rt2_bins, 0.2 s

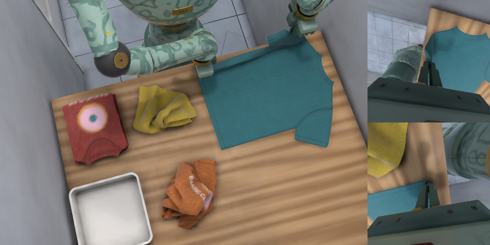R 227 37 45, 0 -1 -100, -100 0 0, 6. L 194 365 114, -1 0 -100, 100 0 -1, 6. Base. Camera 701 -133 1302, -24 5 -97, 26 97 -1

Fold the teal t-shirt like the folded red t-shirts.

0 135 128 129 128 128 128 238 152 129 130 128 128 128 239 128 128 128
